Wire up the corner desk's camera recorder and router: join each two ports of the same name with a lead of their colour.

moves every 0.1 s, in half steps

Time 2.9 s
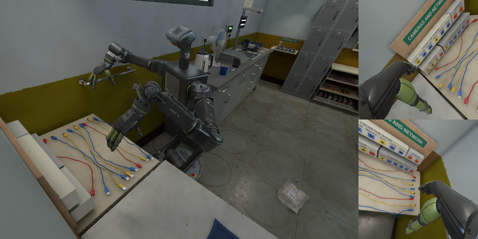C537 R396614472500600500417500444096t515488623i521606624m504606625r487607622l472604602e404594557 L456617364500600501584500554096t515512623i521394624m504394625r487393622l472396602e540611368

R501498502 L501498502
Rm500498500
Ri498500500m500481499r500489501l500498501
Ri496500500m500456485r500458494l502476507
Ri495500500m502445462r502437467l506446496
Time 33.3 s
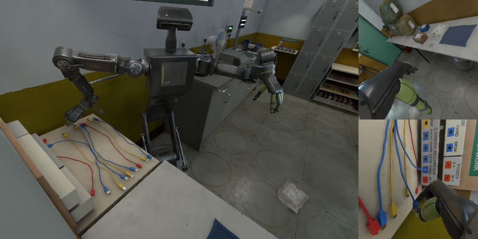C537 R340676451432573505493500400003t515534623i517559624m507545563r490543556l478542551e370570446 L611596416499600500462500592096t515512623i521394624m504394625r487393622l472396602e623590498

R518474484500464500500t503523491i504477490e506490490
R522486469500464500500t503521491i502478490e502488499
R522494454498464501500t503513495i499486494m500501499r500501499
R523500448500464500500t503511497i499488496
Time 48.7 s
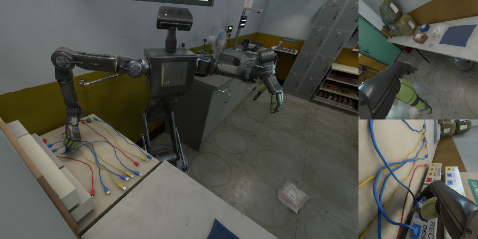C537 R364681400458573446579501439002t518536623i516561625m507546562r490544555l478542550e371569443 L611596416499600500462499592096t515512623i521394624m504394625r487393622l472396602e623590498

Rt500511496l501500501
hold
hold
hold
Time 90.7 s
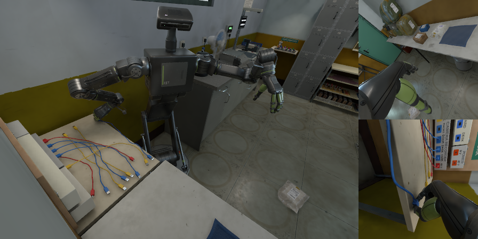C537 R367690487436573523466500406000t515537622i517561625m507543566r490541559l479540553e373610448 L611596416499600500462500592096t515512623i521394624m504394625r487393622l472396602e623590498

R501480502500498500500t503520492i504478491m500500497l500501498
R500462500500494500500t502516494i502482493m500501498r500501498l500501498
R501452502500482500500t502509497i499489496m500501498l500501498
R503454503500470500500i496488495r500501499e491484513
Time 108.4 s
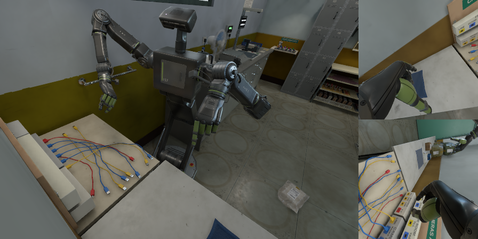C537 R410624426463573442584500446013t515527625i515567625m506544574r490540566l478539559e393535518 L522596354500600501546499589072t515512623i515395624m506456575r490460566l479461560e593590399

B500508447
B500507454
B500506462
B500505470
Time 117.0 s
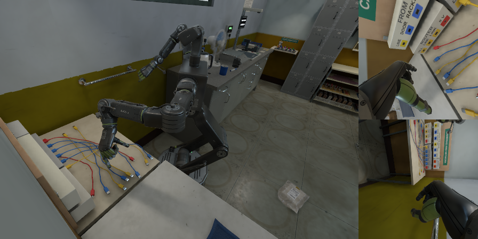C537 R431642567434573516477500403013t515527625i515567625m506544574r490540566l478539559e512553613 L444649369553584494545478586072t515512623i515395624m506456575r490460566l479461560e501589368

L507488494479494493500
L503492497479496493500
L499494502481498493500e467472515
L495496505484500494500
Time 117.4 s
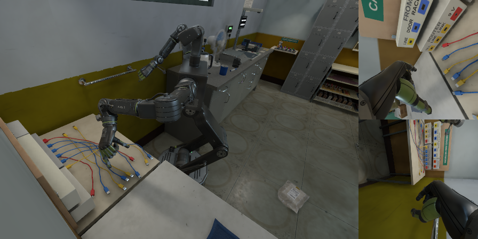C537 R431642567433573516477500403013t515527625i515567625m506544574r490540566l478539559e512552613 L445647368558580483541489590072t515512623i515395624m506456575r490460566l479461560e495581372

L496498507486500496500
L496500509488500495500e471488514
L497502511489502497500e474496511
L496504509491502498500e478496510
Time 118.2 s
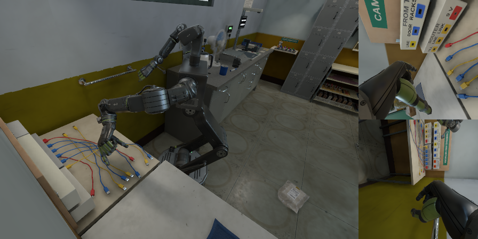C537 R431642567434573516477500403013t515527625i515567625m506544574r490540566l478539559e511552613 L443648370562573471543500590072t515512623i515395624m506456575r490460566l479461560e485577377

hold
hold
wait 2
L502496501498500501500
hold
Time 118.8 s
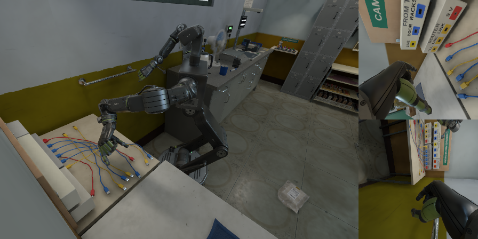C537 R431642567434573516477500403013t515527625i515567625m506544574r490540566l478539559e511552613 L443648370562573471543500590072t515512623i515395624m506456575r490460566l479461560e485577377

hold
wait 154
R502492501e503496503 L502490501e500490500
R502476501e503482503 L502476501e500476500
R502460501e502464501 L502460501e500462500
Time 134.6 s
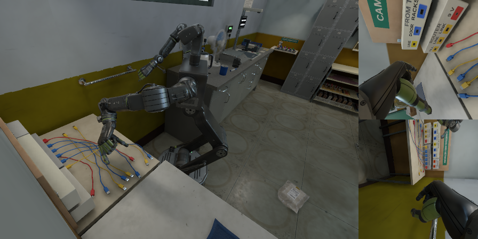C537 R431640567433573516477500403013t515527625i515567625m506544574r490540566l478539559e512550614 L443646370562573471543500590072t515512623i515395624m506456575r490460566l479461560e485575377

R502454501e500458500 L502454501e502456499
R502458501e498458501 L502456501e500458500
R502470501e496466499 L502468501e498466501
R502486501 L502484501
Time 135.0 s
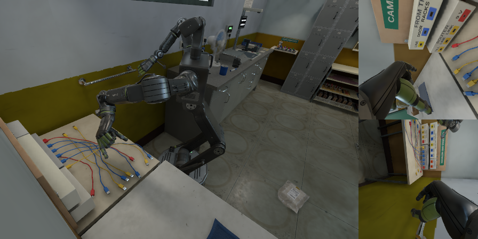C537 R431631567433573516477500403013t515527625i515567625m506544574r490540566l478539559e512541614 L443637371562573471543500590072t515512623i515395624m506456575r490460566l479461560e485566377

hold
hold
hold
hold
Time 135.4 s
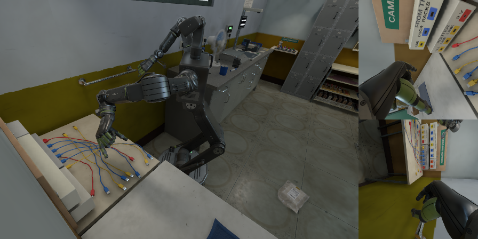C537 R431631567433573516477500403013t515527625i515567625m506544574r490540566l478539559e512541614 L443637371562573471543500590072t515512623i515395624m506456575r490460566l479461560e485565377

hold
hold
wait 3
L502498499502502499500
L501498498504504499500
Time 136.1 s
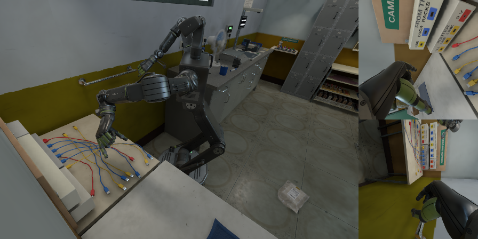C537 R431631567434573516477500403013t515527625i515567625m506544574r490540566l478539559e512541614 L443637370562573471543500590072t515512623i515395624m506456575r490460566l479461560e485566377

L499496498504506501500e512512490
L499494496506508500500
L498494494506512500500e520524484
L496494493508514500500e526532480
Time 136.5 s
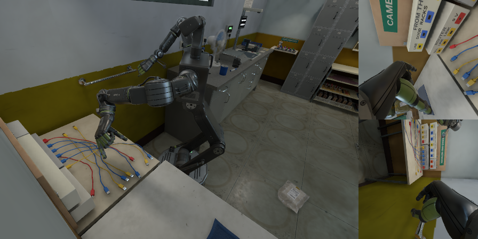C537 R431631567434573516477500403013t515527625i515567625m506544574r490540566l478539559e512541614 L442636369560574470549496587072t515512623i515395624m506456575r490460566l479461560e489569374

L496494493508516500500e530538479
L497492490508520500500e532542481
L497490488509522502500e540550479
L498488484509522504500e542562480
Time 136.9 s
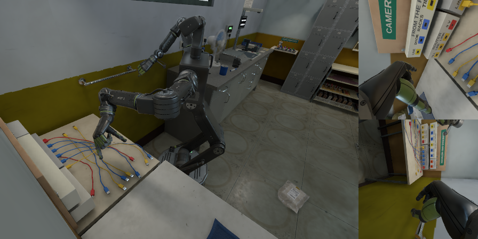C537 R431631567434573516477500403013t515527625i515567625m506544574r490540566l478539559e512541614 L440635367555577467561490579072t515512623i515395624m506456575r490460566l479461560e496578369

L499486482507522504500e541566484
L501486481505522503500
L504486478503522503500
L509486474501522504500
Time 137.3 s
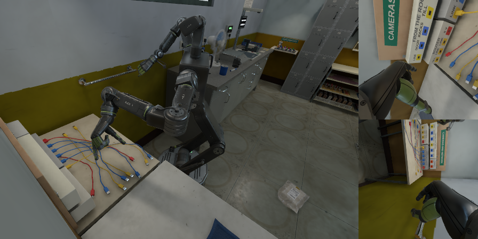C537 R431631567434573516477500403013t515527625i515567625m506544574r490540566l478539559e512541614 L440633362547580462574488566072t515512623i515395624m506456575r490460566l479461560e505594367

L515486473499520504500e534594509
L521488471497516503500e528598517
L525492470497514503500e522600527
L533498470496510501500e518598534
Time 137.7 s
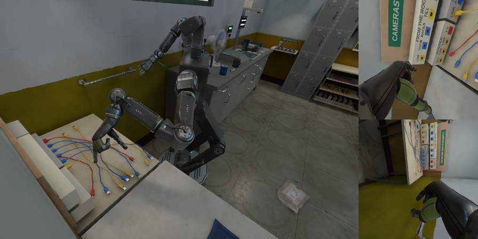C537 R431630567433573516477500403013t515527625i515567625m506544574r490540566l478539559e512541614 L443631355539581456582491556072t515512623i515395624m506456575r490460566l479461560e512616371

L540506472496506499500e510598545
L544516473e503598555
L542524474498496499500e493594564
L542536478499486498500e481588572
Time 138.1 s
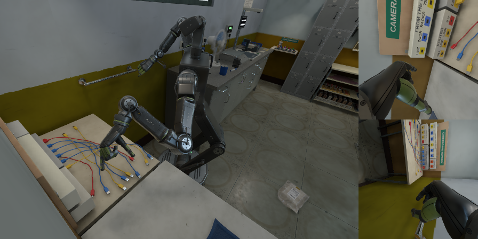C537 R431631567433573516477500403013t515527625i515567625m506544574r490540566l478539559e512541614 L453634349539580454583492555072t515512623i515395624m506456575r490460566l479461560e513638383

L535546484500478500500e469582581
L523552492499472502500e458572587
L511554503499468504500e452560588
L501552512499468502500e445546586
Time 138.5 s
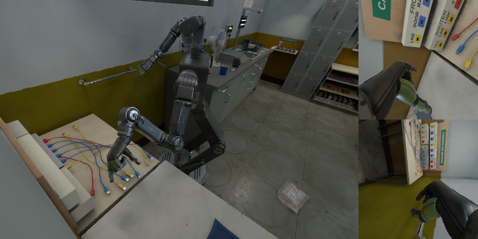C537 R431631567433573516477500403013t515527625i515567625m506544574r490540566l478539559e512541614 L458646347545581463570493571072t515512623i515395624m506456575r490460566l479461560e504654401

L491544521498470501500e443532585
L483536528496472499500e444522580
L480528533493476498500e447514577
L477522538495480495500e448508575
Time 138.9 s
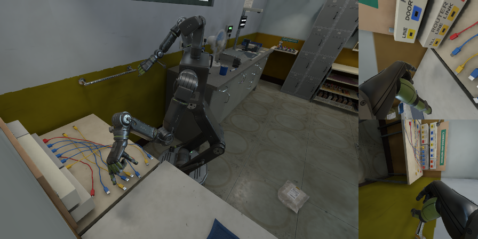C537 R431631567434573516477500403013t515527625i515567625m506544574r490540566l478539559e512541614 L455655353553580471554494584072t515512623i515395624m506456575r490460566l479461560e492659419

L475512538495484495500e451500570
L475504538493488496500e456496564
R502498499 L475500538493490496500e462492558
L475496536495492495500e467490553
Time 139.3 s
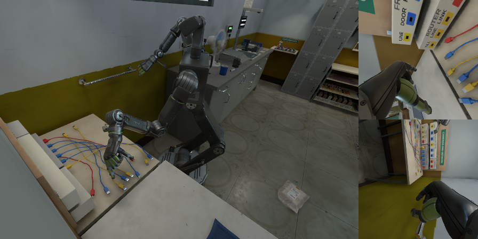C537 R431631567434573516477500403013t515527625i515567625m506544574r490540566l478539559e512541614 L449657362558577473546497589072t515512623i515395624m506456575r490460566l479461560e482659434

L478492533495494495500e469488546
L481490530495496497500e476490540
L484490523495498497500e482492532
L488492518e486492525
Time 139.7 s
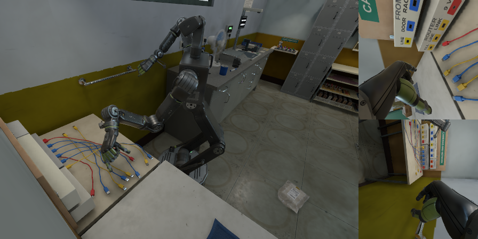C537 R431631567434573516477500403013t515527625i515567625m506544574r490540566l478539559e512541614 L444655369561574471543499590072t515512623i515395624m506456575r490460566l479461560e476656443

L493494512498500499500e490494517
L497496505
hold
L502498499
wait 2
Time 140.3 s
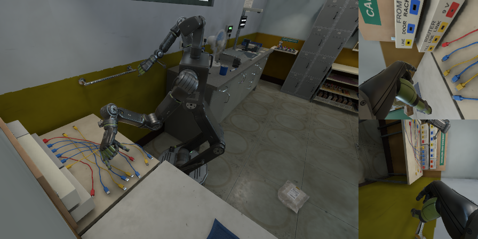C537 R431631567434573516477500403013t515527625i515567625m506544574r490540566l478539559e512541614 L443654371561573471543500590072t515512623i515395624m506456575r490460566l479461560e475655445

hold
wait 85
L502516499t500489502i500517502
L502536499
L501560498t500486501i500514501
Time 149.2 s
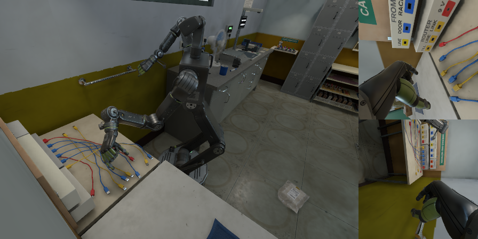C537 R431631567434573516477500403013t515527625i515567625m506544574r490540566l478539559e512541614 L443660371562573471543500590054t515502625i515410626m506456575r490460566l479461560e476657446

L501576498t500490500i500510500
L499582498t500491500i500510500e540522489
L500580500500500500500t500491500i500510500e546522471
L502562499t500491500i500511500e537516469
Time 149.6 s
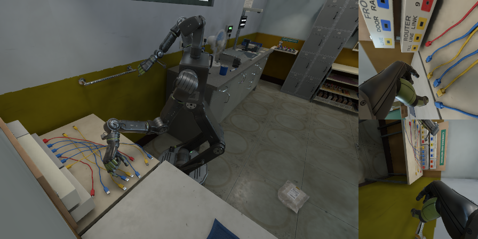C537 R431631567434573516477500403013t515527625i515567625m506544574r490540566l478539559e512541614 L443678371562573471543500590036t515490625i515422626m506456575r490460566l479461560e485661444

L501540498t500492500i500512500e520508482
L499520498t500491499i500506499e507504494
Lt500491499i500506499
L502498501t500490500i500503500
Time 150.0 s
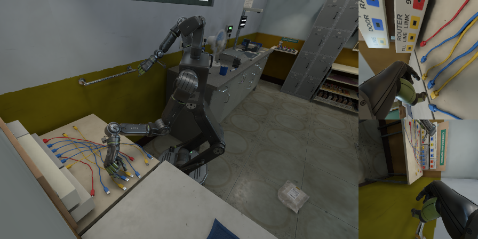C537 R431631567434573516477500403013t515527625i515567625m506544574r490540566l478539559e512541614 L443682370562573471543500590020t515479624i515432625m506456574r490460566l479461560e488662441

Lt500498500i500504500
Lt501487497i502516496m500500497r500500498l500500498
Lt500496499i500504499m500500499r499500500l500500499
Lt501486497i502511497m500500498r500500498l500500498
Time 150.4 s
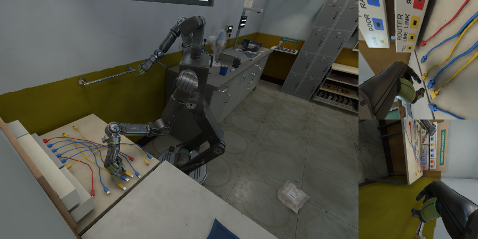C537 R431631567433573516477500403013t515527625i515567625m506544574r490540566l478539559e512541614 L443682370562573471543500590006t516470623i516441623m506456573r490460565l479461559e488662442

Lt499503501i498491502m500500502r500500501l500500501
hold
Li498491502
hold
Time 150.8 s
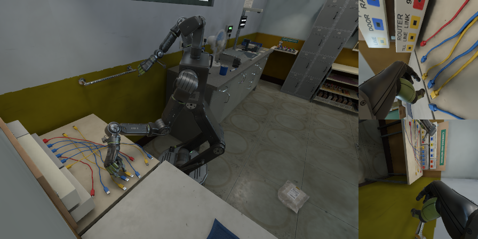C537 R431631567434573516477500403013t515527625i515567625m506544574r490540566l478539559e512541614 L443682371562573471543500590012t515472624i515435625m506456575r490460566l478461559e488662442

hold
L493514504e505500488
L486528508500502500500e509502481
L488532508e509502487
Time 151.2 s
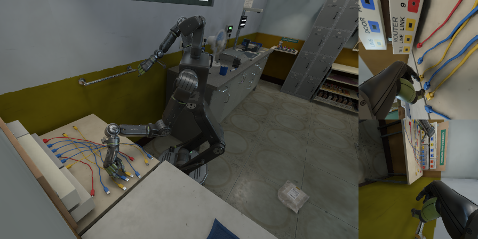C537 R431631567434573516477500403013t515527625i515567625m506544574r490540566l478539559e512541614 L441686372562573470544500590013t515473624i515434625m506456575r490460566l478461560e489663440

L491530505500502500500e509502487
L496526501e512502484
L504520499e513504486
L513510494e514506490
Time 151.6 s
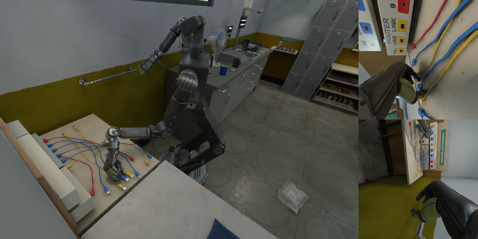C537 R431631567434573516477500403013t515527625i515567625m506544574r490540566l478539559e512541614 L440691372561573470544500590013t514473624i515435625m506456575r490460566l478461560e491663436

L518504491e517506493
L522506490t501500501e521504492
L522508490e521504488
Lt502500501
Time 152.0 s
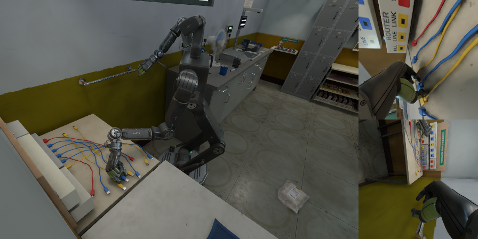C537 R431631568434573516477500403013t515527625i515567625m506544574r490540566l478539559e512541614 L444691370561573469544501590012t513473624i515435625m506456575r490460566l478461560e494664434

Li500498501
L508508498
Lt503500500
Lt504501500
L510506497502504499500e515504494
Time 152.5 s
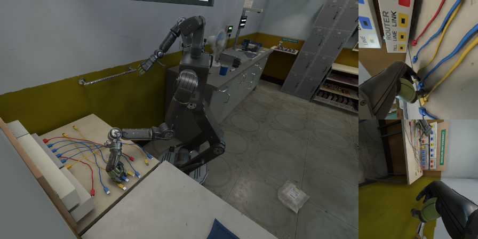C537 R431631568434573516477500403013t515527625i515567625m506544574r490540566l478539559e512541614 L444691370561573469545501590012t514472624i515434626m506456575r490460566l478461560e495664434

L510504497502506499500e521504486
L509502495502508499500t504501501i500498500e522504483
L509500495500508500500e522502483
L510498497500508500500e522502483
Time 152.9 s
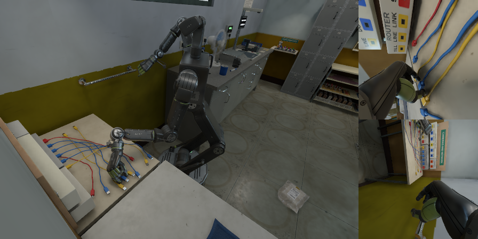C537 R431631567433573516477500403013t515527625i515567625m506544574r490540566l478539559e512541614 L445690370559573466550500587013t516473625i515433626m506456575r490460566l478461560e499665431

L508498498500506500500i500501500e520502484
L506498498500504500500t502501500e512500490
Le505500496
hold
